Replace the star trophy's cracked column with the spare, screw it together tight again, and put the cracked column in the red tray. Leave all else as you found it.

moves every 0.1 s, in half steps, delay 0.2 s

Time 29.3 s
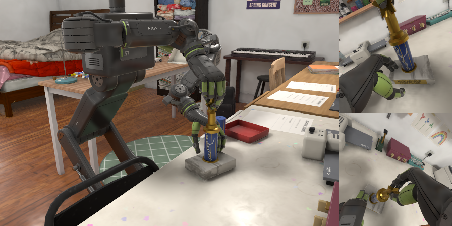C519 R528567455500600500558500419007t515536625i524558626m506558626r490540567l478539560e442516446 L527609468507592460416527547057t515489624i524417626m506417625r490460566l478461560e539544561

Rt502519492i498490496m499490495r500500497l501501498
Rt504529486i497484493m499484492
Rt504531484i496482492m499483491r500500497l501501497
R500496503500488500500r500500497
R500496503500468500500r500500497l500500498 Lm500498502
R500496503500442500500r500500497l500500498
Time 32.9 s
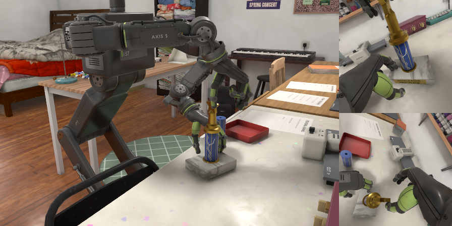C519 R541567452488599498597512522061t516507624i523584626m507584626r490540566l479539560e449518449 L528609468507592460416527547059t515490624i524417626m507415626r490460566l478461560e539544562

R491496555498504499500e493490496 Lm499504500
R467496543t501503501e469486487
R451498525500504500500
R447500495 Lm499505500
R453498472500504500500t501499500
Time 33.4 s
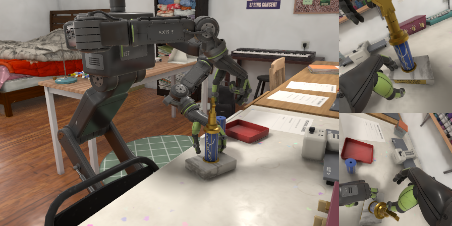C519 R538566462488599498598512518058t514511625i523584626m507584626r490540566l479539560e445515448 L528609468507592460416527548059t515490624i524417626m507415625r490460566l478461560e539544561

R474498456
R499498448500504500500t500498499 Lm499505500
R527498455t500497499 Lm499505500
R546498473500502500500t499496500
R552498499500504500500t498497500 L499506504m499505500
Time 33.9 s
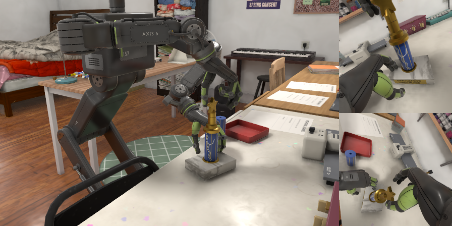C519 R534566451488599498598512515058t517510624i523584626m507584626r490540566l479539560e441517446 L528609468507592460416527548058t515490624i524417626m506416625r490460566l478461560e539544562

R549498522t497499500e550494521
R531496541499502502500t497502500e531490515
R510496554500504500500e513490506
R483498553498504499500t500504500
R460496540498504499500t502504500
